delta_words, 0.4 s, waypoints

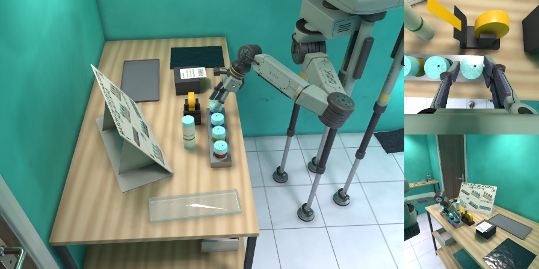R 42 937 1143, -49 87 -3, -7 0 100, 49. Base. Camera 1031, -1 70 71, 100 2 0

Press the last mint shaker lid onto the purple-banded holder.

R right 1 down 14 tipaway 0 close 10 B500500500
